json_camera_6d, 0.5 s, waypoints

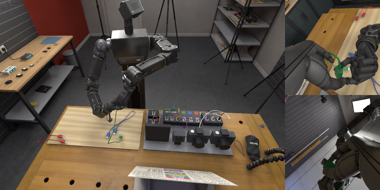R -108 64 934, 61 4 -79, 62 -65 44, 7, tips 14 25 104, 13 52 105, 5 38 52, -8 36 47, -18 35 43. L -112 45 907, 1 51 86, 64 -66 39, 26, tips 13 -12 105, 12 -66 106, 6 -37 62, -8 -34 56, -18 -33 50. Base. Camera 925, -4 -73 -68
{"right": {"position": [-0.108, 0.064, 0.934], "rotation": [0.502, 0.755, 0.421, 0.617, -0.654, 0.437], "gripper": 0.007, "thumb": [0.014, 0.025, 0.104], "index": [0.013, 0.052, 0.105], "middle": [0.005, 0.038, 0.052], "ring": [-0.008, 0.036, 0.047], "little": [-0.018, 0.035, 0.043]}, "left": {"position": [-0.112, 0.045, 0.907], "rotation": [-0.769, -0.547, 0.331, 0.640, -0.663, 0.390], "gripper": 0.026, "thumb": [0.013, -0.012, 0.105], "index": [0.012, -0.066, 0.106], "middle": [0.006, -0.037, 0.062], "ring": [-0.008, -0.034, 0.056], "little": [-0.018, -0.033, 0.050]}, "base": [0.000, 0.000, 0.000]}

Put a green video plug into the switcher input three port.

{"right": {"position": [-0.109, 0.064, 0.934], "rotation": [0.502, 0.755, 0.421, 0.617, -0.654, 0.438], "gripper": 0.000, "thumb": [0.015, 0.043, 0.098], "index": [0.016, 0.033, 0.098], "middle": [0.005, 0.038, 0.052], "ring": [-0.008, 0.036, 0.047], "little": [-0.018, 0.035, 0.043]}, "left": {"position": [-0.113, 0.050, 0.917], "rotation": [-0.766, -0.546, 0.339, 0.643, -0.661, 0.387], "gripper": 0.013, "thumb": [0.013, -0.020, 0.105], "index": [0.012, -0.054, 0.106], "middle": [0.006, -0.037, 0.061], "ring": [-0.009, -0.034, 0.055], "little": [-0.018, -0.033, 0.050]}, "base": [0.000, 0.000, 0.000]}
